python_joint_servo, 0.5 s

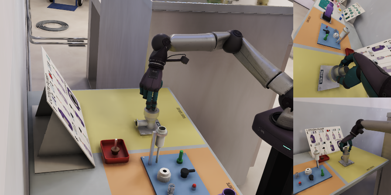R joints 81 69 86 72 -39 70 -55, 534 -288 110, 0 0 -100, 75 67 0, 29, tips 15 26 124, 23 70 125, 5 70 125, -10 43 56, -22 42 50. Torso joints 619. Base. Camera 1341 668 821, -55 -68 -48, -81 57 11
arm.servo_j([1.407, 1.196, 1.496, 1.261, -0.675, 1.220, -0.960])
arm.gripper.move(0.029)
arm.move_thumb(0.015, 0.026, 0.124)
arm.move_index(0.023, 0.070, 0.125)
arm.move_middle(0.005, 0.070, 0.125)
arm.move_ring(-0.010, 0.043, 0.056)
arm.move_little(-0.022, 0.042, 0.050)
torso.move(0.619)
base.move(0.000, 0.000, 0.000)

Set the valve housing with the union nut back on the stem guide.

arm.servo_j([1.383, 1.228, 1.524, 1.222, -0.692, 1.286, -1.032])
arm.gripper.move(0.014)
arm.move_thumb(0.018, 0.061, 0.110)
arm.move_index(0.021, 0.051, 0.119)
arm.move_middle(0.005, 0.051, 0.118)
arm.move_little(-0.021, 0.041, 0.051)
